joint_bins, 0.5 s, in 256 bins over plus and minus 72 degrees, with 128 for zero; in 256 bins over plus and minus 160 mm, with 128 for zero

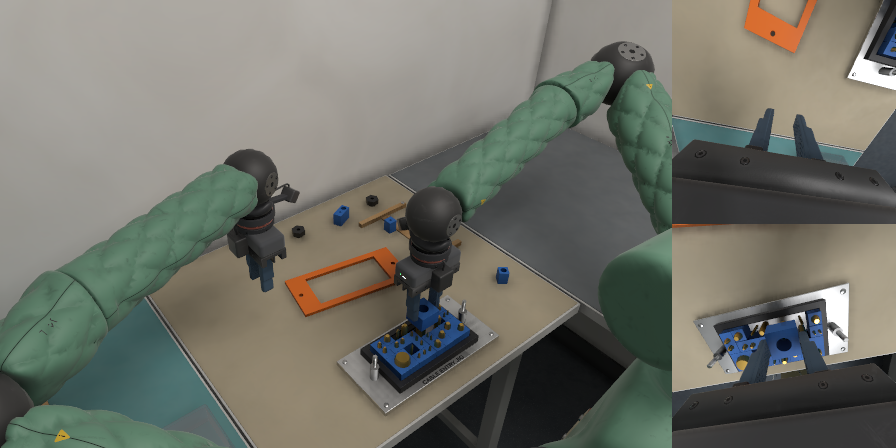R joints 115 35 -102 135 -74 78 -84, 487 -29 887, 0 0 -100, 0 -100 0, 41. L joints 122 49 -110 117 110 -85 -26, 666 196 953, 0 0 -100, -100 0 0, 29. Torso joints 457. Camera -22 534 1653, 64 -47 -61, -60 -80 -1

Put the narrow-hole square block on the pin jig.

125 127 126 129 124 127 129 71 128 128 128 128 128 128 128 67 128
